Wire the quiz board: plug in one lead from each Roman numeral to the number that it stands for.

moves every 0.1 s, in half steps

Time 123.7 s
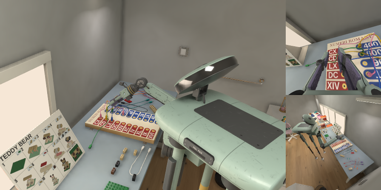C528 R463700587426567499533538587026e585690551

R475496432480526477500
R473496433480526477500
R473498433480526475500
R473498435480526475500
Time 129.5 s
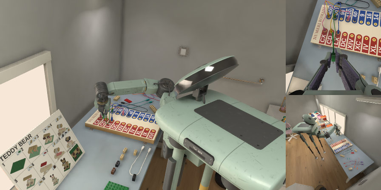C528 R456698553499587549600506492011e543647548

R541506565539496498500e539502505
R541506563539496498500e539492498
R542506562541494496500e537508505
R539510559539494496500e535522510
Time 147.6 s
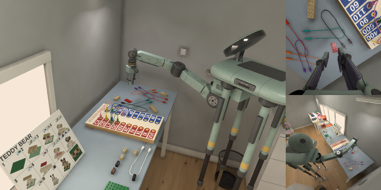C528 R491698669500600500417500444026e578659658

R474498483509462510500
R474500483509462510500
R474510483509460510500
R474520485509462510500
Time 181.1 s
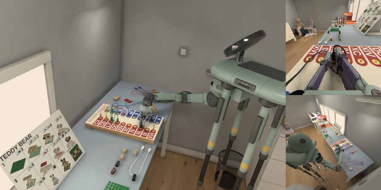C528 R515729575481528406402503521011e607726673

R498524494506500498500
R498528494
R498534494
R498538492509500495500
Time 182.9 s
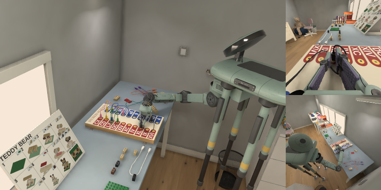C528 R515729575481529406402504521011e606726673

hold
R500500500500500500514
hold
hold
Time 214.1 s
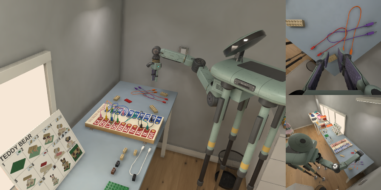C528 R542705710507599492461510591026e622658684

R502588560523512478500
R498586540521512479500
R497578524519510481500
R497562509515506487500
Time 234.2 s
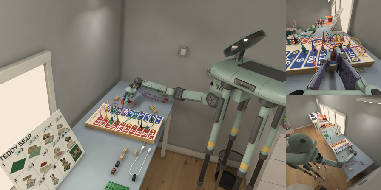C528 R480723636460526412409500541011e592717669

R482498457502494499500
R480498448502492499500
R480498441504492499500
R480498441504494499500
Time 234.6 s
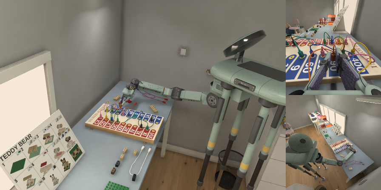C528 R476723625465528411407500536011e586715665

R480500450502494499500
R484500461502494499500
R490500474
R495498485
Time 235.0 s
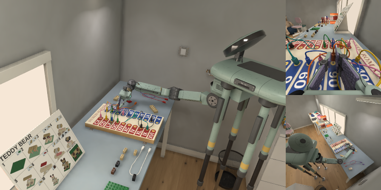C528 R473723617469530410405500533011e581713661

R498500494
hold
hold
hold
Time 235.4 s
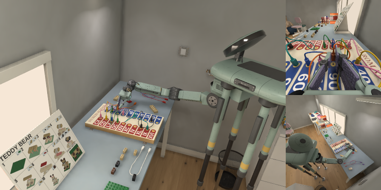C528 R472723616469530410406500533011e581714661

hold
hold
hold
hold
R500502500
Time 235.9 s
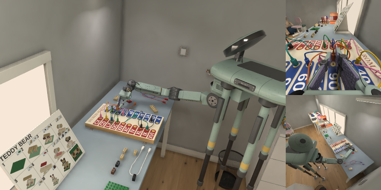C528 R472723616469530410406500533011e581714661

R499506498
R499510498502500499500
R499512498
R500512500
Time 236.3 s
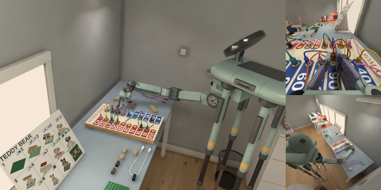C528 R472724616469531410406500533011e581714661

R500512500
R500512500
R500518500501500497500
R500518500503500497500
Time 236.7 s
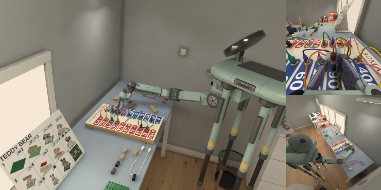C528 R472726616468530410406499533011e581715660

R499520498
R501522497505500496500
R501522497
R501526497505498496500
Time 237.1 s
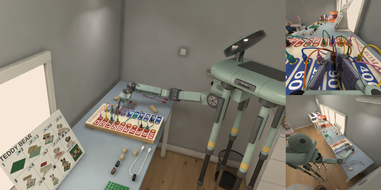C528 R472727616468531411406499534011e581715660

R499530498507498496500
R499534498
R499538498507500496500
R499540498509500495500
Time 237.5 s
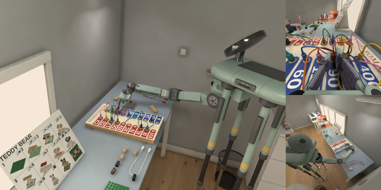C528 R472728615469532411406499533011e581715660

R499540496
R499544496510500493500
R499550496
R498506501499500498500
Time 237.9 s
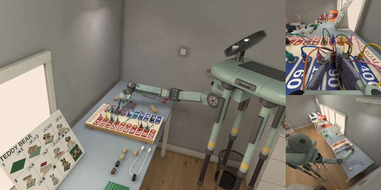C528 R472728615468533411406498533011e581715660

hold
hold
hold
hold
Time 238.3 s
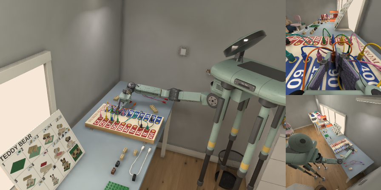C528 R472728616469532411406499533011e581715660

hold
R500506500501500497500
hold
R500504500
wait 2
R500504500501500497515
hold
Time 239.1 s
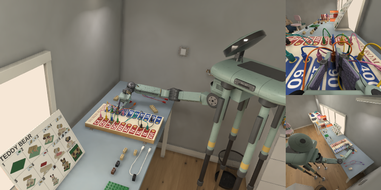C528 R472728615469532411405499533014e581715660

hold
hold
hold
hold
R504500511
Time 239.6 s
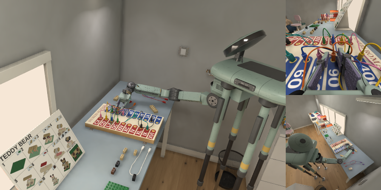C528 R472728616469533411405500533025e581715660

R511490530
R519472555506500498500
R526450578513500496500
R525438572519500494500
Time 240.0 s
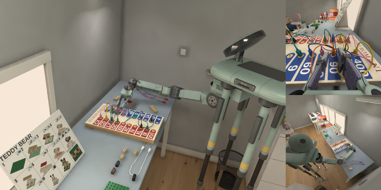C528 R476723626469537412406500533026e583710664

R514436546520500492500
R505438517522500491500
R501436502525500492500
R499438498525500492500
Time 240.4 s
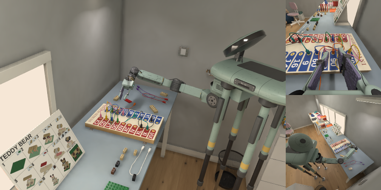C528 R478710632472552420406500533026e583696668

R499436496525498492500
R497448497520500492500
R499460496517500495500
R500476500510500497500
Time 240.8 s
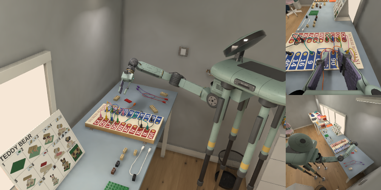C528 R478698631475566429406500533026e579683665

R500490500504500499500
hold
hold
hold
hold
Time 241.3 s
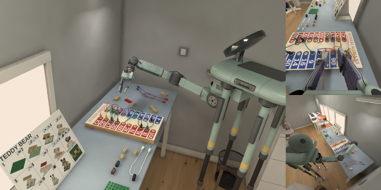C528 R478697631476567430406500533026e579682665

R500500500504500499500
R501500504513502494500
R506498506522502491500
R513496515529504487500
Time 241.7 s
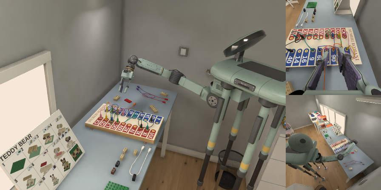C528 R478697632478575438406501534026e578678664

R520496523533504485500
R528496535535504485500
R533498544535504485500
R539500553535504485500
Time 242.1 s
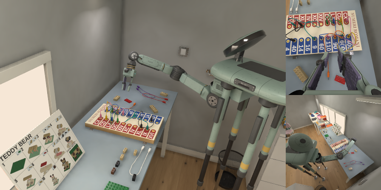C528 R485696640486590460407502537026e579669663

R543502556535504485500
R543514556535504485500
R543528556537504484500
R541550552537504484500
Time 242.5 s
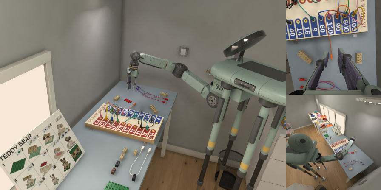C528 R494700652495599485409502541026e583663665

R536566548535504485500
R528578537535504485500
R521582527535504485500
R516582516533504485500
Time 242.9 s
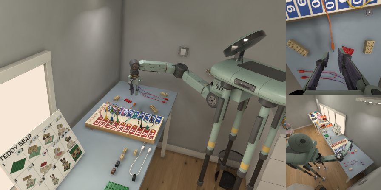C528 R499717659506599511410501544026e585665667

R509572508529504487500
R503554501520504492500
R500538500511502496500
R500520500
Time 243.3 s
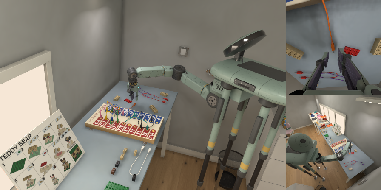C528 R500728660512597523411500546026e581668665

R500508500
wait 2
R500500500
hold
R499502498500498500500
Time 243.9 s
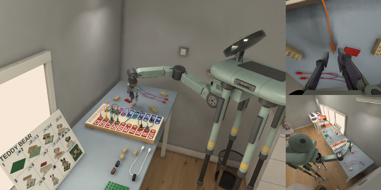C528 R500728660512597523411500546026e581668665

R498512494500492500500
R499522490500484500500
R498526488500480500500
R498526488500482500500
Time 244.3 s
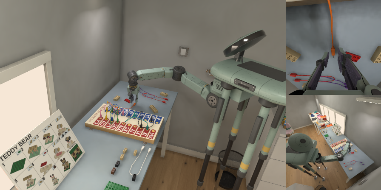C528 R500732658509597524406500535026e582670666

R500528494500488500500
R499530498
R500522500
R500512500
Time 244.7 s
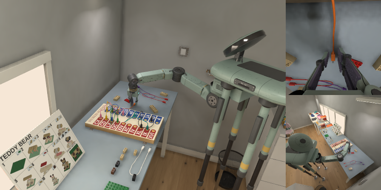C528 R500738657508597525405500532026e582672666

hold
hold
R500502500500500500474
hold
hold
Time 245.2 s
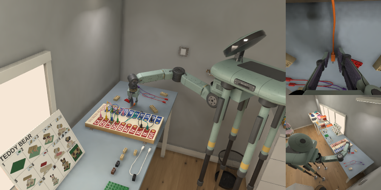C528 R500738657508597525405500532022e582672666

hold
hold
hold
hold
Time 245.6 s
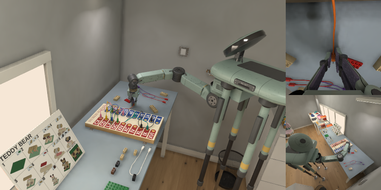C528 R500738657508597525405500532011e582672666

hold
R500492500
R500480500498500501500
R499460498493502504500
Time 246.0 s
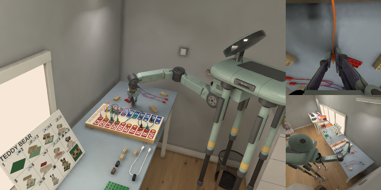C528 R500736657508597524405500532011e582672666

R501440496486506509500
R502424485477508513500
R502416472472508517500
R500410458469508520500
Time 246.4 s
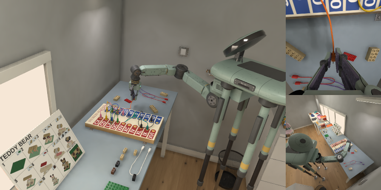C528 R500721654499600510407496537011e588667670

R498410446469508520500
R498416434468510518500
R497424423468510518500
R498442419469508520500
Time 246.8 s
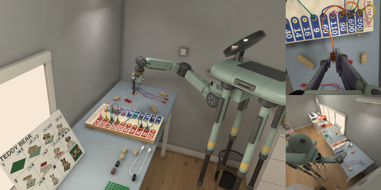C528 R499704641485598488411492544011e593664673

R497460417469508520500
R496480420468508518500
R496494420468508518500
R496502421469510520500
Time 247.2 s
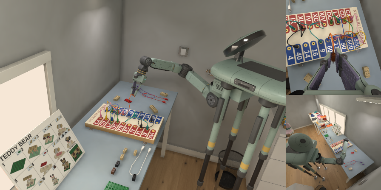C528 R499698624470590468415490552011e597669677

R498504419467510521500
R495504418469508520500
R494506414469508520500
R492506413469508520500
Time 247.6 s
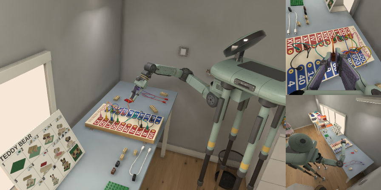C528 R498699606455575452420490560011e599679680

R489506411469508520500
R487512410469510520500
R485520412469510520500
R487538424467508521500
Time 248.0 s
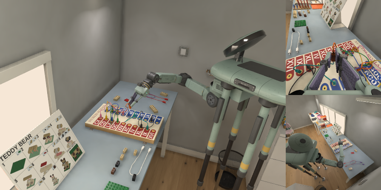C528 R495701587442556441426493567011e598690679

R490558440469508520500e507606489
R494570460471508520500e518622484
R498576473471508520500e534628481
R503566491478508515500e541606483
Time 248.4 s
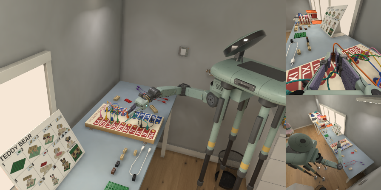C528 R493714578432532435431499572011e601714676

R511548503488504508500
R516532510
R516516516500500500500
R513508515500500500500
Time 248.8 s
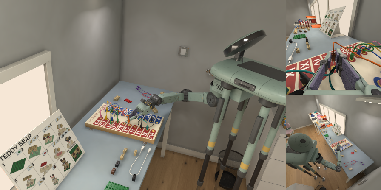C528 R496722579429526434432500573011e608723676

hold
R503502503
R501500502
hold
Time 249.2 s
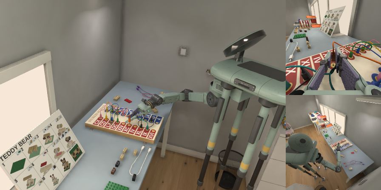C528 R497722580429526434432500573011e610723676

hold
R500502500
R499506498
R499510496498500501500
R499512496
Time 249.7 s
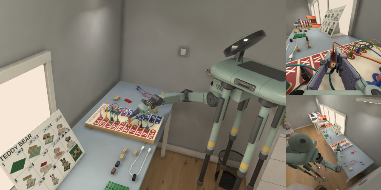C528 R497723580429526434432500573011e610724676

R499512498
R500512500
R500512500
R500516500
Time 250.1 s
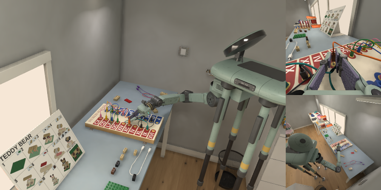C528 R497724580429524434432500573011e610725676

R500522500
R499526498505500496500
R497530499
R497536499505500490500
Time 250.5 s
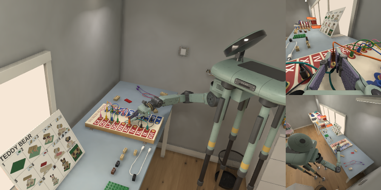C528 R497725580428523434432499574011e611726675

R497540499
R497546497507500489500
R494548495509500489500
R496504499499500498500
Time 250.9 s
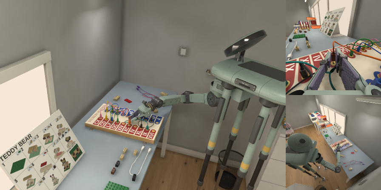C528 R498725580428522435433499574011e612727675

hold
hold
hold
hold
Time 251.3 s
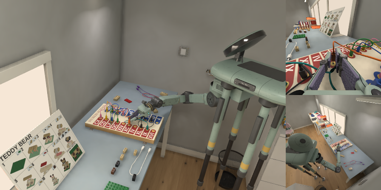C528 R497725580428522434433500574011e612727675

hold
hold
R499502498
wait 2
R500504500
R500506500
hold
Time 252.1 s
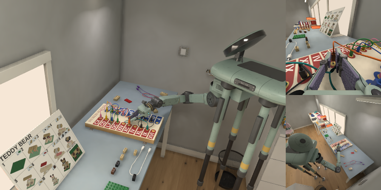C528 R497725580428522434433500574011e612727675

R499508498
hold
hold
R498508501
hold
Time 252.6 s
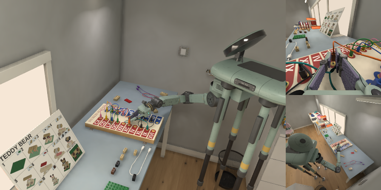C528 R497725580428522434433500574011e612727675

R500508500
R501508497
hold
R499508498
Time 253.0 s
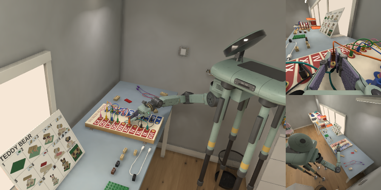C528 R497725580428522434433500574011e612728675

R499508496
hold
R497508497
hold
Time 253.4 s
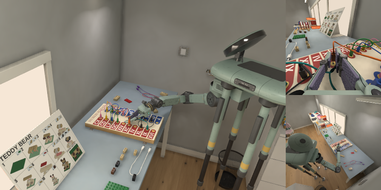C528 R497725580428522434433500574011e612728675

R495508497
hold
R496508499
R496508501
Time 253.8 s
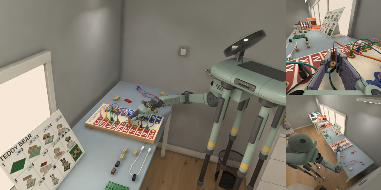C528 R497725580428522434432500574011e612727675

R497508503
R499508503
R501508502
R501508504
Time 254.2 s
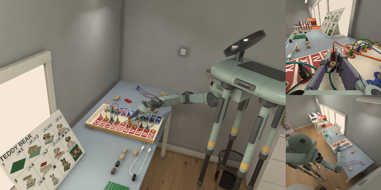C528 R497725580428521434433500574011e612727675

R503508503
hold
R499502498
R499504498
